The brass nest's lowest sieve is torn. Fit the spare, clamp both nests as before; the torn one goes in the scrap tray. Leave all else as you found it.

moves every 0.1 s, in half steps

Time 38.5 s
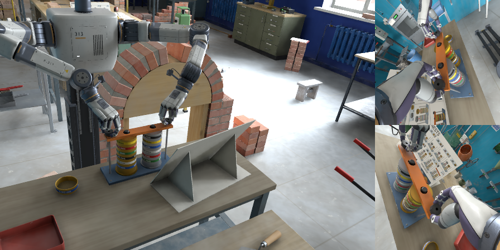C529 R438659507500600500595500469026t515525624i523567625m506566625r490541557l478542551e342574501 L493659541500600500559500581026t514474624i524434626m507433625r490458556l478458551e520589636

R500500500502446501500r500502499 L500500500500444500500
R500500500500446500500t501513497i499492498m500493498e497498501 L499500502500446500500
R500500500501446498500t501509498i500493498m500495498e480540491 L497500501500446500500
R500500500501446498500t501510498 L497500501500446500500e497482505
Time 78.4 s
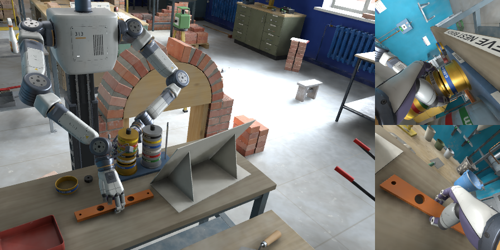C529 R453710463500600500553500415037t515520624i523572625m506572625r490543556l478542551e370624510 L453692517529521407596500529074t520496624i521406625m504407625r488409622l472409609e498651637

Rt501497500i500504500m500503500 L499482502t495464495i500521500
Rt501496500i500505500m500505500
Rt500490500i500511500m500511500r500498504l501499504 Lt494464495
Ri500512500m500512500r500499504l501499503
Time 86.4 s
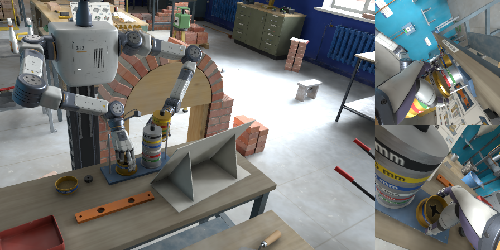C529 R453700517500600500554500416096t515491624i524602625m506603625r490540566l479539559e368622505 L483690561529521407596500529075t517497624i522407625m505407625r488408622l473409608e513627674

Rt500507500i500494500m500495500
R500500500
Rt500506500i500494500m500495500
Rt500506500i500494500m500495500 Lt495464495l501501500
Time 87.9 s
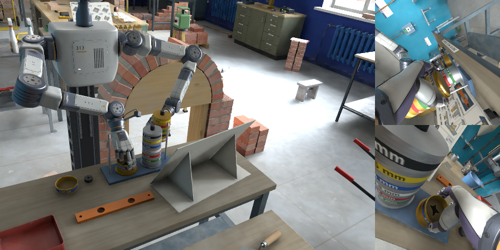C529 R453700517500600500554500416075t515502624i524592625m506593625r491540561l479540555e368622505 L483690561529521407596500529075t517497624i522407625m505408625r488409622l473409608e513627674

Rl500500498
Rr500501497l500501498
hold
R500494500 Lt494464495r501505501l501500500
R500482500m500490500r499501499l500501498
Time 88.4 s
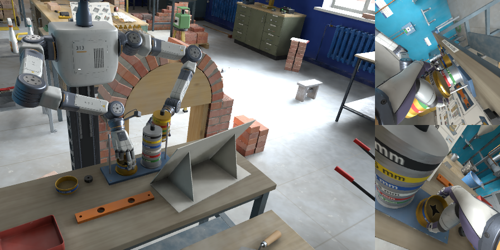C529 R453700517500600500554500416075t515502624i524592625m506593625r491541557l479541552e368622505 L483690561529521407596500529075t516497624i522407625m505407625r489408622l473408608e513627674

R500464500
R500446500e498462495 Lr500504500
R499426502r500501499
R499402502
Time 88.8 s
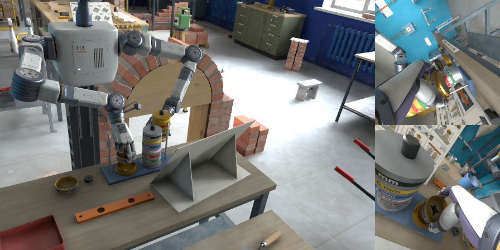C529 R453689516500600500553499416075t515502624i524592625m506593625r490542556l478541551e367617504 L483690561529521407596500529075t515497624i522407625m505407626r489408622l473408608e513627674

R499388502
R500378500e488428497
R498378499e487428498
R498376499e488430501
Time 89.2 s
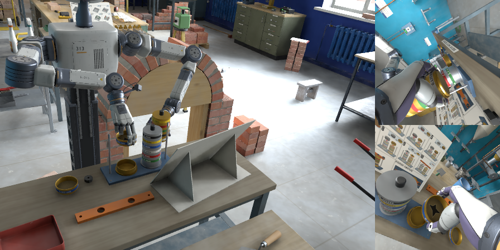C529 R453666516500600500553499416075t515502624i524592625m506593625r490542556l478541551e365604503 L483690561529521407596500529075t515497624i522407625m505407626r489408622l473408608e513627674

R491382487502502501500e482440500
R480394466500506500500e470446499 Lt497464495l500501500
R466418440500512500500e453460496
R453448416500518500500e442476492
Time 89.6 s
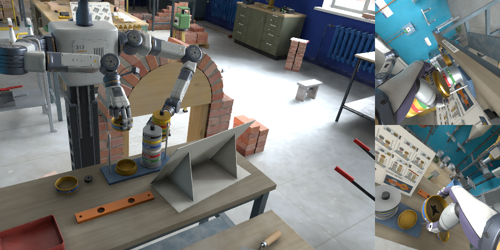C529 R450649511500600499550499414075t515502624i524592625m506593625r490542556l478541551e359594502 L483690561529521406596500529075t515497624i522407625m505407626r489408622l473408608e513627674

R445474401502520501500e438492491
R442490393500522500500e438502491
R442496393500522500500e442506492
R442500393500522500500e445510494
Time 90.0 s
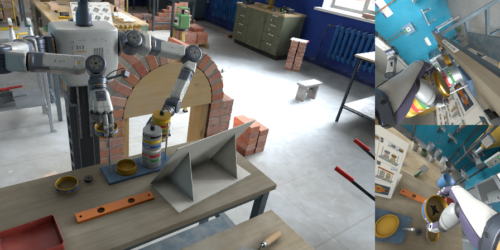C529 R439646492500600500538500407075t515502624i524592625m506593625r490542556l478541551e347594501 L483690561529521407596500529075t516497624i522407625m505407626r489408622l473408608e513627674

R440498392500520500500e451506497
R440500392500520500500
R440498392498522499500
R441500395497522501500
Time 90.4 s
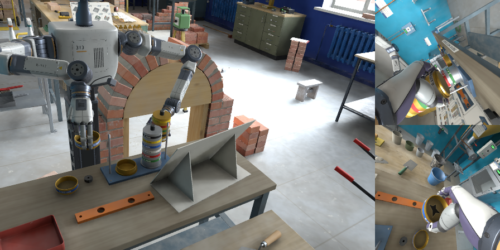C529 R427646469500600500523500403075t515502624i524592625m506593625r490542556l478541551e338595500 L483690561529521407596500529075t516497624i522407625m505407626r489408622l473408608e513627674

R441506395497522501500
R443518396500522500500e483514499
R447536402500520500500e487518498
R450554408498518499500e495524497
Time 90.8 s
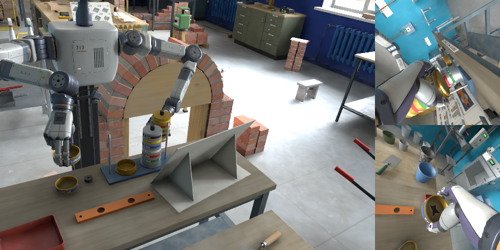C529 R417650449500600501510501400075t515502624i524592625m506593625r490542556l478541551e334598500 L483690561529521407596500529075t516497624i522407625m505407626r489408622l473408608e513626674

R455572417498516499500e499532497
R458584425498514499500 Lt497464495l500501500
R461588428500514500500
R462590431499514502500
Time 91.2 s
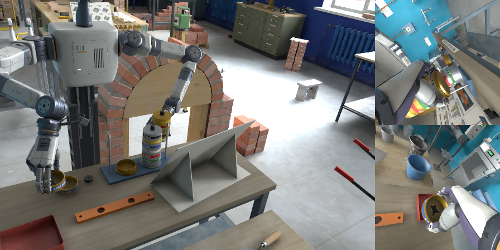C529 R410664436500600501501501400075t515502624i524592625m506593625r490542556l478541551e335605499 L483690561529521407596500529075t516497624i522407625m505407626r489408622l473409608e513627674

R462592431497514501500
R464592432498514499500
R465590435498514499500e536548504
R465586437498512499500e544546505
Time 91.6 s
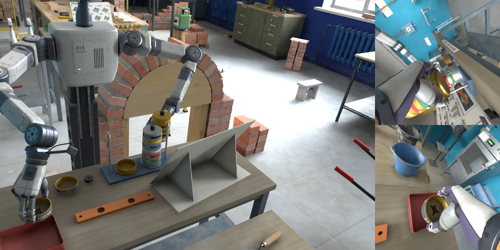C529 R402684421500600500491500400075t515502624i524592625m506593625r490542556l478541551e341615499 L483690561529521407596500529075t516497624i522407625m505407626r489408622l473409608e513627674

R470572446498510499500
R479554459498508499500
R488532474
hold
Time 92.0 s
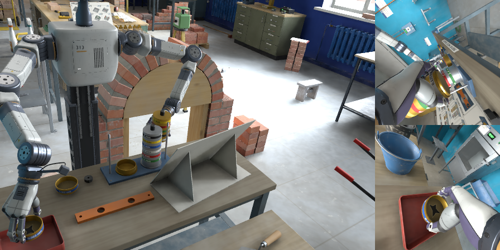C529 R398693414500600500487500401075t515502624i524592625m506593625r490542556l478541551e348622500 L483690561529521407596500529075t516497624i522407625m505407626r489408622l473409608e513627674

hold
hold
hold
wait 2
R499510502
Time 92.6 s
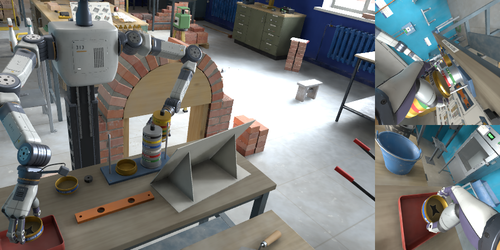C529 R398693414500600500487500401075t515502624i524592625m506593625r490542556l478541551e349622501 L483690561529521407596500529075t516497624i522407625m505407626r489408622l473409608e513627674

R498524504
R499542506
R500550504
R500548504
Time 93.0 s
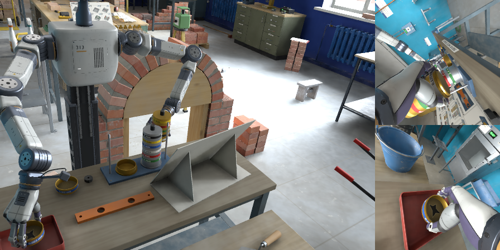C529 R398700415500600500487500401075t515502624i524592625m506593625r490542556l478541551e350626501 L483690561529521407596500529075t516497624i522407625m505407626r489408622l473409608e513627674

R499536502
R499526502
R499522502t501517500i498490501m500492500r500501500
R499514502t500506500i499497500m500497500
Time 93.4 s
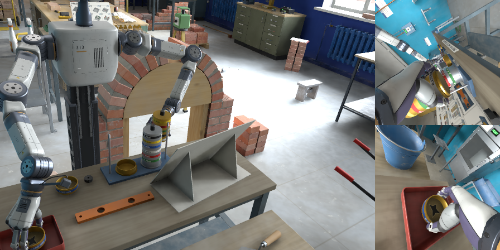C529 R398706415500600500487500401075t515502624i524592625m506593625r490542556l478541551e353630503 L483690561529521407596500529075t516497624i522407625m505407626r489408622l473409608e513627674

R500506500t500499500i500501500m500501500r500499500
Rt500497500i501503500m500503500r500499500
Rt500496500i500505500m500505500 Lt495464495i499520500
Rt500492500i500507500m500508500r500500503l500500503
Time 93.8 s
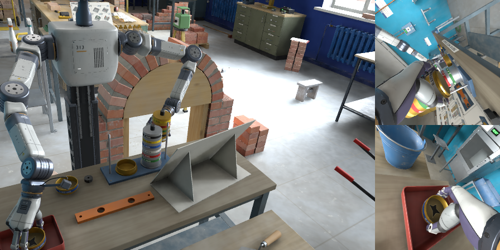C529 R398707415500600500487500401081t515499624i524595625m506595625r490542556l478541551e354631503 L483690561529521407596500529075t516497624i522407625m505407626r489408622l473409608e513627674

Rt500494500m500505500r500499504l500499503
Ri500502500m500502500r500499507l501498506
Rl500499504
Rr500500504l500500503
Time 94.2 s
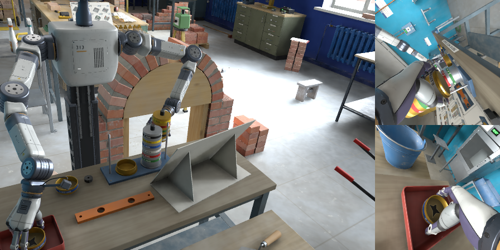C529 R398707415500600500487500401093t515493624i524601625m506601626r490541563l479540556e354631503 L483690561529521407596500529075t516497624i522407625m505407626r489408622l473409608e513627674

Rl500500502
Rr500500502
hold
Rl500500501
R498490499
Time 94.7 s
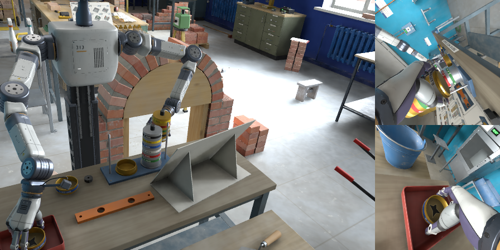C529 R398707415500600500487500401093t515493624i524600625m506601626r490541566l478540559e354631503 L483690561529521407596500529075t516497624i522407625m505407626r489408622l473409608e513627674

R497474501
R498454499t500495499i500505499m500506500l501499501
R499438502e471458486
R501438521500494500500i500504499
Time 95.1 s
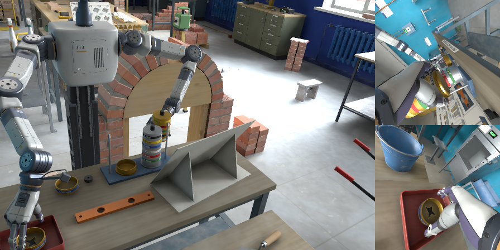C529 R398700415500600499487499401096t515489623i524605624m506605626r490541566l479539560e350626501 L483690561529521407596500529075t516497624i522407625m505407626r489408622l473409608e513627674

R502450552500486500500
R503470588500476500500
R503486610500468500500
R505496620503464499500e406476507
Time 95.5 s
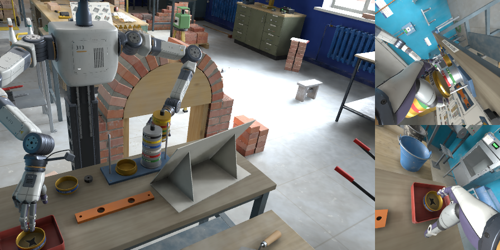C529 R398693431500600498503498400096t515488623i524606624m506607626r490541566l479539560e333619500 L483690561529521406596500529075t516497624i522407625m505407626r489408622l473409608e513627674

R506500622503462499500e421480509
R507500621503464499500e433482510
R506502622502464501500
R506502622502464501500
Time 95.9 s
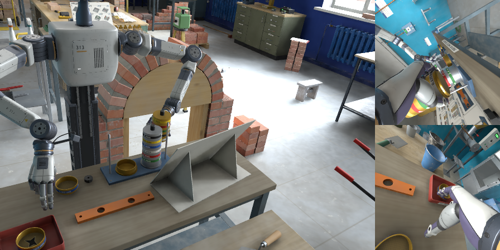C529 R400693454500600499526499404096t515488623i524606624m506607626r490541566l479539560e319616502 L483690561529521407596500529075t516497624i522407625m505407626r489408622l473409608e513627674

R506502622502462501500
R508502619502462501500 Lt494464495i500521500l501499500
R508506614502462501500
R506512596503470499500e479500508
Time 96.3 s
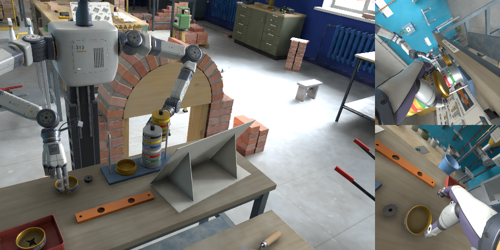C529 R401693474500600499546499411096t515488623i524606624m506607626r490541566l479539560e311616504 L483690561529521406596500529075t514497624i523407625m505407626r489407622l474407608e513627674

R503520563503482499500 Lt497464495i499520500r499505500l500498499
R501522531 Lt498464495l499502501
hold
R501506503500500500500 Lt500465495l499504502
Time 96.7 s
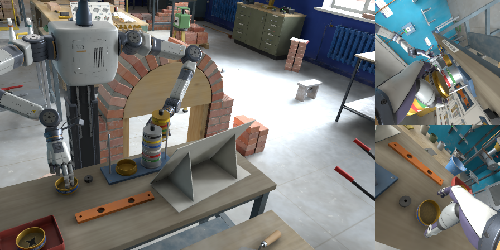C529 R402697482500600500553500415096t515488623i524606624m506607626r490541566l479539560e310617505 L483690561529521407596500529075t513497624i523407625m505407626r488407622l473407608e513626674

Ll500501500
hold
R498500499t500503501i500496501m500496500 Ll501502501
R498510499t500505501i500494502m500497500l500500499
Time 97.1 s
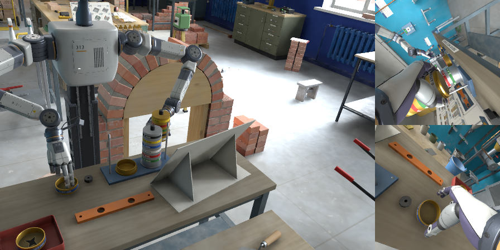C529 R402697482500600500553500415096t515488623i524605624m506606626r490541566l479539560e311617505 L483690561529521407596500529075t514497624i523407625m505407626r488407622l473407608e513626674

R498524499t500502501i500497501m500497500l500501500 Lt500464495i498520500m499509499l501502501
R499538502t500501500
R500544500 Ll500499500
R499544502 Li499521500l501500500
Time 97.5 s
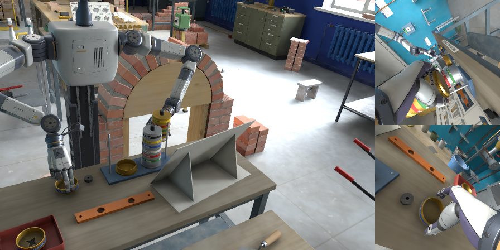C529 R402704482500600500553500415096t515492624i524602625m506603625r490541566l479540560e312620505 L483690561529521407596500529075t515497624i521407625m504407625r488408622l473407608e513626674

R498536499l500499500
R499522502
R500510500
hold
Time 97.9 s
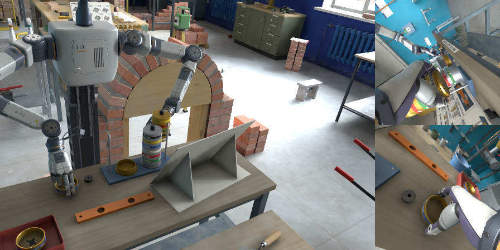C529 R402708482500600500553500415096t515492624i524602625m506603625r490541566l479539560e313623505 L483690561529521407596500529075t515497624i521407625m504407625r488408622l474407608e513626674

Rt500505501i500495500m500496500
Rt500507501
Rt500506500i500495500m500496500
Rt500504500i500495500m500495500
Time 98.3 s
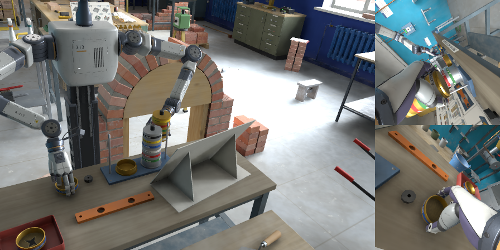C529 R402708482500600500553500415084t515498625i524596625m506599625r490541566l479539560e313623505 L483690561529521407596500529075t515497624i521407625m504407625r488408622l474407608e513626674

Rt500503500i500495500
Rt500505500i500495500m500495500
Ri499500500m500495500
Rt500499500i500501500m500495500
Rt500501500i500499500m501500500 Lt499464495l499500500
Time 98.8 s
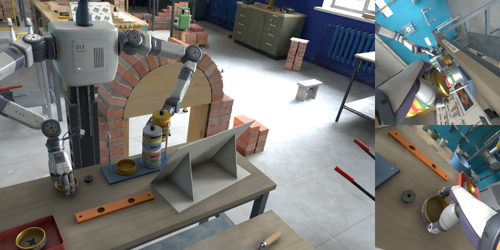C529 R402708482500600500553500415078t515500624i524593625m506593625r490541566l479539560e313623505 L483690561529521407596500529075t515497624i521407625m504407625r488408622l474407608e513626674

Rt500509501i500495501m500497500r500500499l500501499
Rt501519501i499491501m500494500r500500497l501500497
Rt501523499i499489500m500490499l501500497
Rt501522499i499489500r500500497l501500497
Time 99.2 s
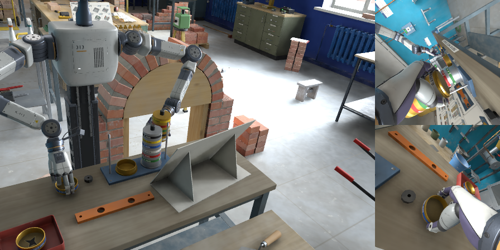C529 R402708482500600500553500415075t515502625i524592626m506593625r490540563l479539557e313623505 L483690561529521407596500529075t516497624i521407625m504407625r488408622l473408608e513626674

Rm500490499r500500497l501500497
hold
R499500502r500500497l500500498
hold
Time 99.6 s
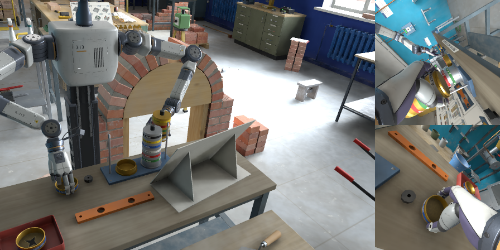C529 R402708482500600500553500415075t515503624i524592625m506592625r491540560l479539554e313623505 L483690561529521407596500529075t516497624i521407625m504407625r488408622l473408608e513626674

Rr499501497l500501498
hold
hold
R498484499t500520500r500501498l500501499
R502464501
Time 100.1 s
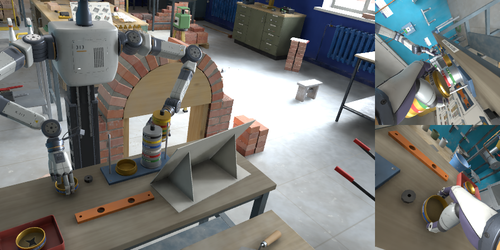C529 R402708482500600500553500415075t515503625i524592625m506592625r490541557l479540552e313623505 L483690561529521407596500529075t516497624i521407625m504407625r488408622l473408608e513626674

R510432507e497468496
R521412517r500502499l500501499e503454493
R530394521 Lt498464495m500509500r500505500l501500500
R535388525
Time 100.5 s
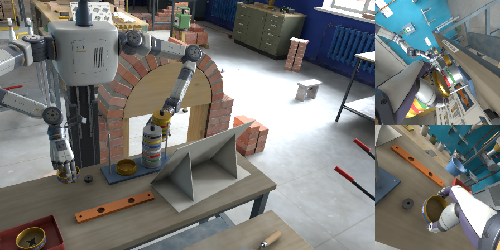C529 R405693484500600500553500415075t515502625i524592625m506592625r490543556l478542551e313616504 L483690561529521407596500529075t516497624i521407625m504407625r488408622l474408608e513626674

R536384526
R535386525e521450492 Le500500500
R535386523e526444492 Lt497464495l500499500
R537386524
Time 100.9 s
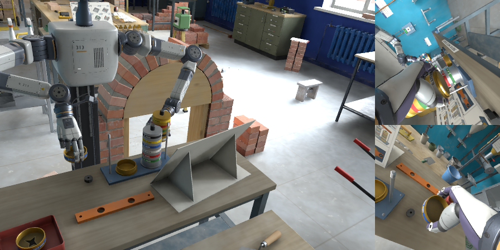C529 R411674488500600500553500415075t515502625i524592625m506592625r490543556l478542551e316607502 L483690561529521407596500529075t516497624i521407625m504407625r488408622l474407608e513626674

R542388529
R548396534
R564412543e568452492
R577432552e589456493
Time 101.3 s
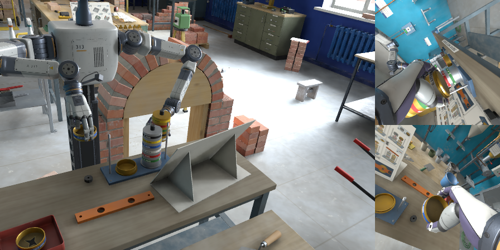C529 R419653494500600500553500415075t515502625i524592625m506592625r490543556l478542551e325598501 L483690561529521407596500529075t515497624i521407625m504407625r488408622l474407608e513626673

R591458561e608468496
R597480566e615478499
R599500567e619488505
R597514566e617498511
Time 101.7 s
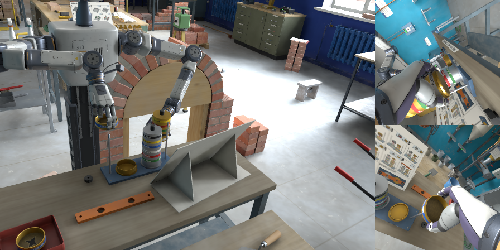C529 R436646505500600500553500415075t515502625i524592625m506592625r490543556l478542551e346592501 L483690561529521407596500529075t515497624i521407625m504407625r488408622l474407608e513626674

R585542558e605520512
R568570548e587534512
R540598528e555550506
R518614513t502521500e532560502
